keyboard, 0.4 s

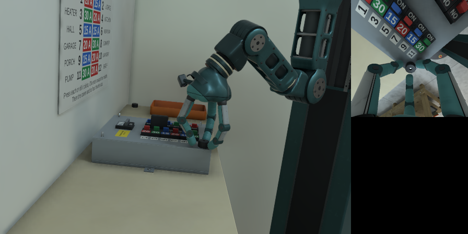R 85 222 752, 0 100 -1, 98 1 19, 33, tips 0 -25 152, 21 12 152, -22 13 152. Base. Camera 300, 2 23 97, 100 -10 0

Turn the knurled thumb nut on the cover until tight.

> f1 x10 thumb 0 6 0 index -4 -2 0 middle 5 -3 1
